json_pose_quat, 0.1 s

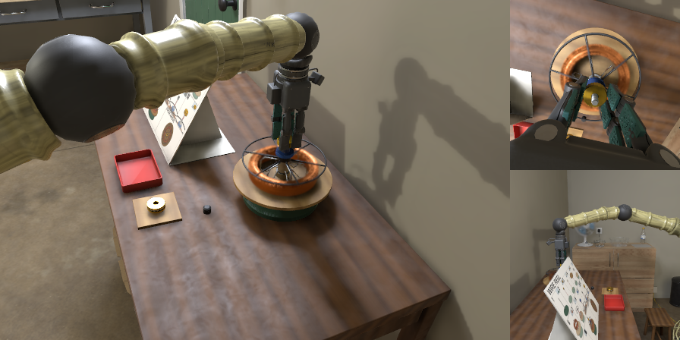R 1017 -310 175, 0 0 -100, -46 -89 0, 35. Camera 360 -819 697, 59 54 -60, 70 -72 4
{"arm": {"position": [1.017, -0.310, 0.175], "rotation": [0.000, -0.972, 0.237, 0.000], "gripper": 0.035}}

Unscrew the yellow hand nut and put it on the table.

{"arm": {"position": [1.016, -0.311, 0.176], "rotation": [0.001, -0.983, 0.183, 0.000], "gripper": 0.050}}
